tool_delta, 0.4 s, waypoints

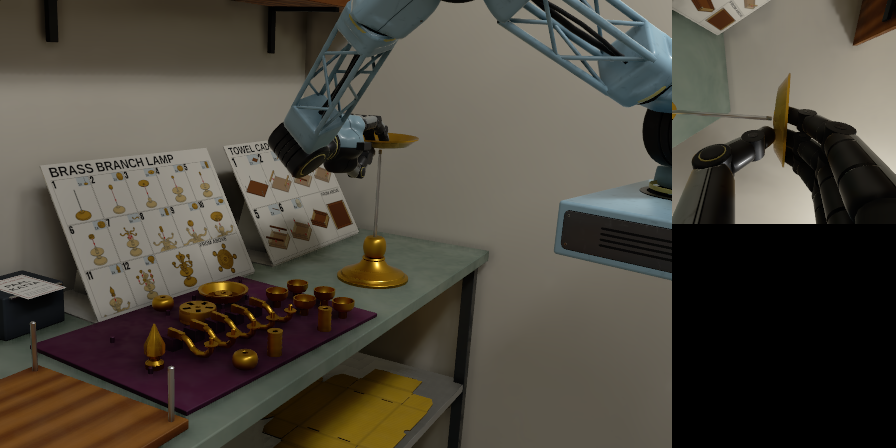R 75 163 1482, 48 4 88, 1 -100 4, 0, tips 0 -23 174, 30 4 178, 0 0 175, -30 4 178. Camera 476, 1 23 97, 100 -5 0

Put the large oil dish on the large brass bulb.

R500490500499500500499t500516496i500484490m500490494r500482490
